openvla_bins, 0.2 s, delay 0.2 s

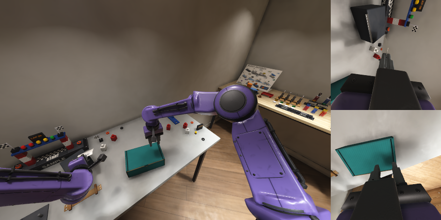R -63 187 637, 0 81 58, 94 -20 27, 36. L -399 237 537, -53 -6 85, -25 -94 -23, 0. Base. Camera 682, 0 -81 -58

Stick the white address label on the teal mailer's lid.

128 128 128 128 128 128 97 147 123 133 128 167 156 0 128 128 128
